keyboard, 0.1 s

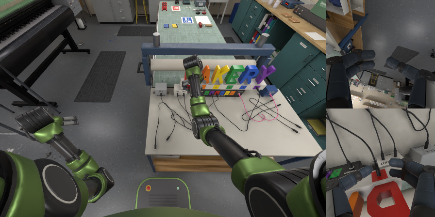R 185 635 604, -17 97 15, -98 -18 9, 31, tips 0 -25 130, 12 23 131, -12 23 131. L -488 586 317, 12 87 48, -98 19 -10, 21, tips 0 20 130, 12 -18 131, -12 -18 131. Base. Head 0 55. Camera 774, 0 82 57, 100 0 0

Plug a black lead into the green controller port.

R> a5 s12 i5 e5 j2 L> x1
